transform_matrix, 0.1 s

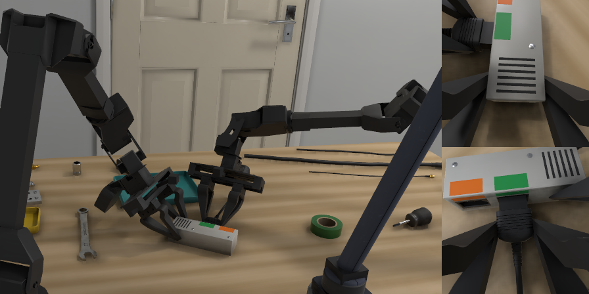R 296 86 17, -47 41 -78, 66 75 -1, 30. L 285 160 16, -41 -49 -76, -77 64 0, 41. Camera -527 455 535, 85 -38 -37, -38 -92 8
right matrix: -0.581 0.665 -0.470 0.296 0.526 0.747 0.407 0.086 0.622 -0.010 -0.783 0.017; gripper: 0.030
left matrix: -0.485 -0.770 -0.414 0.285 -0.590 0.638 -0.495 0.160 0.645 0.004 -0.764 0.016; gripper: 0.041

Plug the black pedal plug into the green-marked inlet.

right matrix: -0.578 0.667 -0.470 0.295 0.529 0.745 0.407 0.087 0.621 -0.014 -0.783 0.017; gripper: 0.025
left matrix: -0.485 -0.770 -0.414 0.285 -0.590 0.638 -0.495 0.160 0.645 0.005 -0.764 0.016; gripper: 0.031
